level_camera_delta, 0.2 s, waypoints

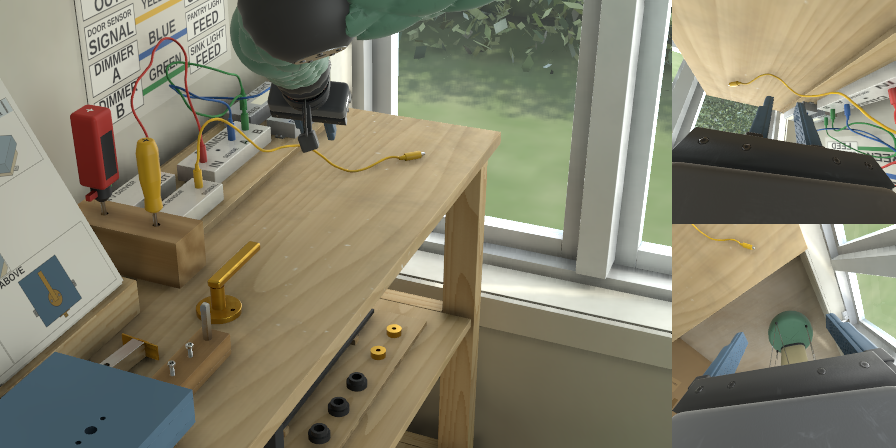R 278 455 1656, 0 100 0, 66 0 75, 110. L -39 682 1561, 10 76 64, -98 -5 21, 30. Camera 795, -1 48 88, 100 2 0

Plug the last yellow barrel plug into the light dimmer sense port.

R501499499500500500500 L548507540497531501500
